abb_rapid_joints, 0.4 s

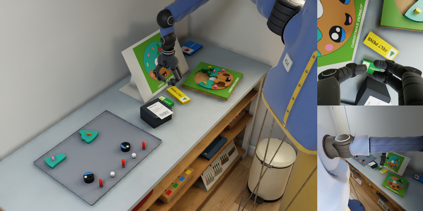R joints 102 94 -124 118 -72 -11 -29, 431 -642 111, -2 -1 -100, -79 62 1, 14, tips 0 -19 159, 15 17 160, -15 17 160. Torso joints 854. Camera 851 950 1276, -18 -76 -63, -98 22 1
MoveAbsJ [101.8,93.6,-124.0,118.3,-71.6,-11.3,-28.8], vmax, fine, tool0;
g_MoveTo 13.6;
Set_thumb [0.0,-18.9,158.5];
Set_index [15.2,17.4,159.8];
Set_middle [-15.2,17.1,160.2];
Set_torso [854.0];

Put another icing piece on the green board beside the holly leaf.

MoveAbsJ [98.0,79.3,-121.5,112.5,-67.9,-7.0,-10.1], vmax, fine, tool0;
g_MoveTo 13.2;
Set_thumb [0.0,-18.9,157.9];
Set_index [15.2,17.5,159.7];
Set_middle [-15.2,17.0,159.6];
